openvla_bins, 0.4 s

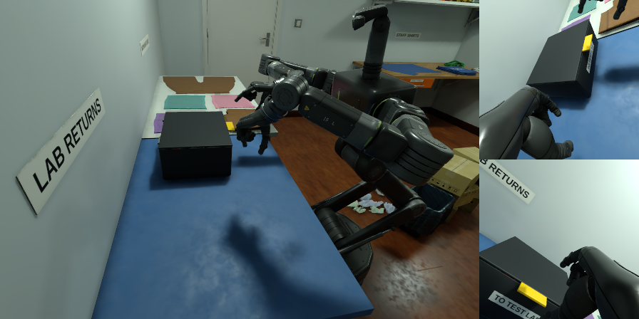R 29 -217 1000, -62 71 33, -76 -46 -46, 58, tips 15 -3 125, 15 97 125, 6 43 74, -10 40 66, -21 39 60. L 40 -39 749, -5 84 54, 76 38 -53, 28, tips 15 -17 124, 15 -76 125, 6 -44 74, -10 -40 66, -21 -39 60. Base. Camera 577, 5 -84 -53

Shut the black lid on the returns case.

134 105 114 132 140 109 165 128 126 128 128 129 128 128 128 128 128 128 128 128 128 128 128 128 128 128 128 128 76 128 128 128 128 128 128 128 128 128 128 128 128 128 128 128 128 128 128
